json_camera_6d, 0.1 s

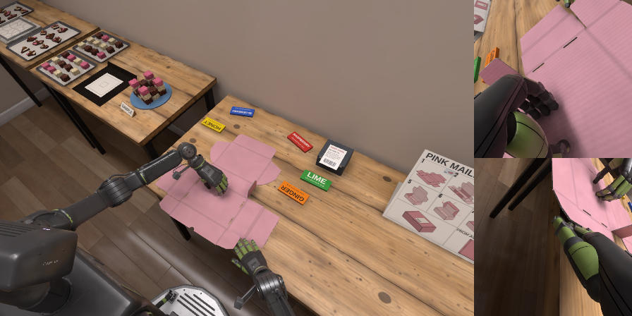R 60 407 1009, 19 50 85, -54 -66 51, 29, tips 56 104 74, 27 142 99, 5 154 102, -17 145 98, -40 121 88. L -99 138 1190, 9 59 80, -85 -37 37, 43, tips 15 -19 123, 21 -77 125, 4 -77 125, -12 -79 122, -28 -81 109. Base. Camera 1842, -8 -60 -80
{"right": {"position": [0.060, 0.407, 1.009], "rotation": [-0.817, 0.559, -0.144, -0.545, -0.664, 0.512], "gripper": 0.029, "thumb": [0.056, 0.104, 0.074], "index": [0.027, 0.142, 0.099], "middle": [0.005, 0.154, 0.102], "ring": [-0.017, 0.145, 0.098], "little": [-0.040, 0.121, 0.088]}, "left": {"position": [-0.099, 0.138, 1.190], "rotation": [-0.516, 0.714, -0.472, -0.852, -0.373, 0.368], "gripper": 0.043, "thumb": [0.015, -0.019, 0.123], "index": [0.021, -0.077, 0.125], "middle": [0.004, -0.077, 0.125], "ring": [-0.012, -0.079, 0.122], "little": [-0.028, -0.081, 0.109]}, "base": [0.000, 0.000, 0.000]}

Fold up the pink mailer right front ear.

{"right": {"position": [0.036, 0.383, 1.004], "rotation": [-0.814, 0.533, -0.231, -0.563, -0.629, 0.536], "gripper": 0.029, "thumb": [0.056, 0.104, 0.074], "index": [0.027, 0.145, 0.095], "middle": [0.005, 0.154, 0.102], "ring": [-0.017, 0.144, 0.097], "little": [-0.040, 0.123, 0.085]}, "left": {"position": [-0.104, 0.149, 1.206], "rotation": [-0.515, 0.710, -0.481, -0.855, -0.389, 0.342], "gripper": 0.046, "thumb": [0.015, -0.017, 0.124], "index": [0.021, -0.077, 0.126], "middle": [0.004, -0.077, 0.125], "ring": [-0.012, -0.079, 0.122], "little": [-0.028, -0.081, 0.109]}, "base": [0.000, 0.000, 0.001]}
